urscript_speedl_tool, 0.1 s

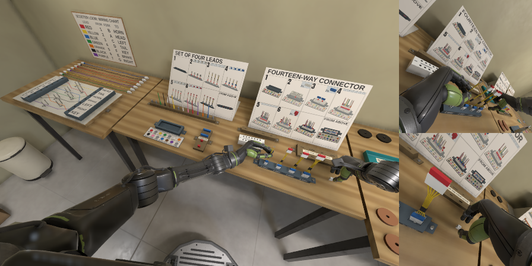R 538 586 291, 5 100 -1, 43 -2 90, 21, tips 15 28 124, 24 64 125, 6 65 125, -10 40 66, -21 39 60. L 282 543 364, 96 4 -27, -27 2 -96, 0, tips 16 -40 124, 24 -53 125, 6 -52 125, -10 -43 56, -22 -42 51. Base. Head 6 49. Camera 1427, 0 75 66, 100 0 0

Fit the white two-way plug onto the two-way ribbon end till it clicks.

speedl(in_tool([-0.002, -0.004, 0.022, 0.00, 0.04, 0.01]), a=5) # right
rq_move(213) # right
set_thumb([-0.010, -0.002, 0.010]) # right
set_index([0.000, 0.023, 0.010]) # right
set_middle([0.000, 0.014, 0.010]) # right
set_ring([0.000, 0.000, 0.000]) # right
set_little([0.000, 0.000, 0.010]) # right
speedl(in_tool([0.000, 0.000, 0.000, 0.00, 0.00, 0.00]), a=5) # left
rq_move(255) # left
set_thumb([0.000, 0.000, 0.000]) # left
set_index([0.000, 0.000, 0.000]) # left
set_middle([0.000, 0.000, 0.000]) # left
set_ring([0.000, 0.000, 0.000]) # left
set_little([0.000, 0.000, 0.000]) # left
set_base([0.000, 0.000, 0.00])
set_head([0.00, 0.00])
